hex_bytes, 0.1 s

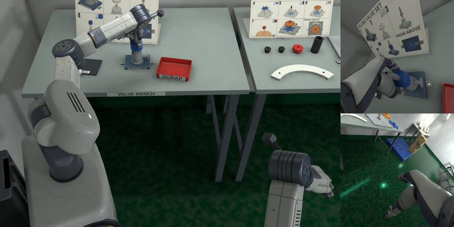R 349 809 456, 0 100 0, 93 0 36, 96, tips 15 -12 123, 21 106 124, 4 106 125, -13 107 122, -28 104 102. L -156 923 1286, 0 100 0, 49 0 -87, 48, tips 16 -15 124, 24 -78 125, 6 -77 125, -10 -43 56, -22 -42 51. Base. Camera 1046, 0 74 67, 100 0 0

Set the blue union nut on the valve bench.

8008008008008008000008008008008008008008008008008008008008008008007F47F9769800800800A8F800800800800800800800800800800800800800800800800800800
